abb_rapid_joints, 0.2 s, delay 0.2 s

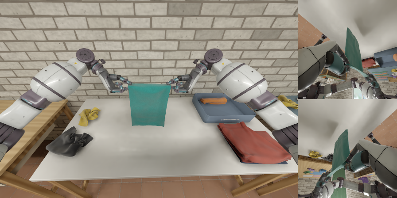R joints 79 44 -45 89 -61 95 -39, 695 -118 1195, -10 99 -5, -36 -9 -93, 0, tips 20 48 154, 25 69 156, 9 55 81. L joints 80 44 -47 89 -60 94 -40, 694 112 1195, -11 -99 -5, 35 -9 93, 0, tips 19 -47 153, 25 -69 154, 9 -56 81. Torso joints 516. Base. Head 0 38. Camera 176 0 1501, 79 0 -62, 0 -100 0
T_ROB_R: MoveAbsJ [78.6,44.1,-45.1,89.4,-60.6,94.8,-39.2], vmax, fine, tool0;
T_ROB_R: g_MoveTo 0.0;
T_ROB_R: Set_thumb [20.4,48.0,154.3];
T_ROB_R: Set_index [24.8,68.6,156.2];
T_ROB_R: Set_middle [8.8,55.1,80.9];
T_ROB_L: MoveAbsJ [79.9,44.3,-47.2,89.5,-59.8,93.8,-39.7], vmax, fine, tool0;
T_ROB_L: g_MoveTo 0.0;
T_ROB_L: Set_thumb [18.5,-47.3,152.7];
T_ROB_L: Set_index [24.6,-68.8,154.2];
T_ROB_L: Set_middle [8.7,-55.6,80.9];
Set_torso [515.6];
Set_base [0.0,0.0,0.0];
Set_head [-0.1,38.0];

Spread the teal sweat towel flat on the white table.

T_ROB_R: MoveAbsJ [78.1,41.7,-46.4,82.4,-48.3,99.2,-24.5], vmax, fine, tool0;
T_ROB_R: Set_thumb [22.1,59.3,151.1];
T_ROB_R: Set_index [26.2,58.5,153.3];
T_ROB_R: Set_middle [8.8,55.2,80.9];
T_ROB_L: MoveAbsJ [79.3,41.8,-48.4,82.5,-47.5,98.7,-25.1], vmax, fine, tool0;
T_ROB_L: Set_thumb [22.0,-51.5,151.4];
T_ROB_L: Set_index [25.6,-65.2,153.6];
T_ROB_L: Set_middle [8.7,-55.6,80.8];
Set_base [0.1,-0.1,0.0];
